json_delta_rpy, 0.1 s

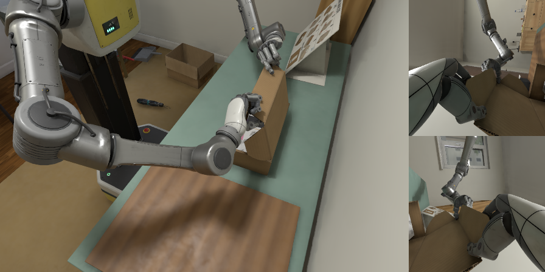R 686 -99 1033, 53 77 -34, -50 62 61, 24, tips 14 24 133, 16 82 135, 6 47 81, -11 44 71. L 676 93 1035, 63 -70 -33, 43 67 -60, 21, tips 14 -25 134, 16 -78 135, 7 -47 78, -11 -44 69. Base. Camera 771 -633 1525, -29 58 -76, 90 44 0

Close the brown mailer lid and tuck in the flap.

{"right": {"position": {"x": -0.5, "y": -0.7, "z": -2.3}, "rotation": {"roll": -0.5, "pitch": -3.9, "yaw": -0.6}, "grip": 0.33, "thumb": {"thumb_x": -0.2, "thumb_y": -1.1, "thumb_z": 1.1}, "index": {"index_x": 0.5, "index_y": 0.9, "index_z": -0.1}}, "left": {"position": {"x": -0.5, "y": 0.0, "z": -2.6}, "rotation": {"roll": 1.2, "pitch": -3.9, "yaw": 0.7}, "grip": 0.27, "thumb": {"thumb_x": -0.4, "thumb_y": 2.1, "thumb_z": -0.1}, "index": {"index_x": 0.1, "index_y": -1.3, "index_z": 0.0}}}
